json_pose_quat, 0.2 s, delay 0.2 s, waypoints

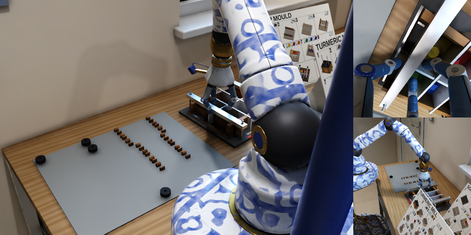R 447 -339 70, 1 4 -100, -13 -99 -4, 39, tips 0 -30 146, 22 14 145, -22 14 145. Base. Camera -131 470 662, 57 -62 -54, -73 -68 1
{"arm": {"position": [0.447, -0.339, 0.070], "rotation": [0.021, -0.998, 0.063, -0.003], "gripper": 0.039, "thumb": [0.000, -0.030, 0.146], "index": [0.022, 0.014, 0.145], "middle": [-0.022, 0.014, 0.145]}, "base": [0.000, 0.000, 0.000]}

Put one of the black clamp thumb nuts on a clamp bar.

{"arm": {"position": [0.449, -0.335, 0.088], "rotation": [0.013, -0.998, 0.063, -0.003], "gripper": 0.042, "thumb": [0.000, -0.029, 0.147], "index": [0.025, 0.015, 0.146], "middle": [-0.024, 0.015, 0.146]}, "base": [0.000, 0.001, 0.000]}
